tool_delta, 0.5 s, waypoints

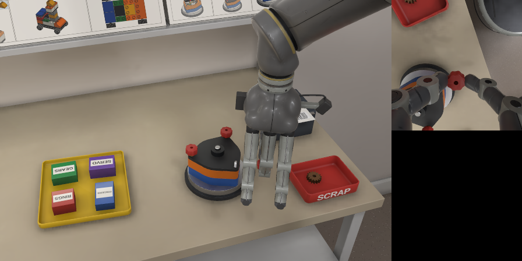R 138 581 653, 0 100 0, -14 0 -99, 21, tips 0 -24 176, 30 105 172, 0 20 178, -30 105 172. Base. Camera 1514, 0 61 79, 100 0 0

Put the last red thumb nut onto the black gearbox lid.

R492496497499500555485t500503499i500505496m500493498r500505496 B500500500
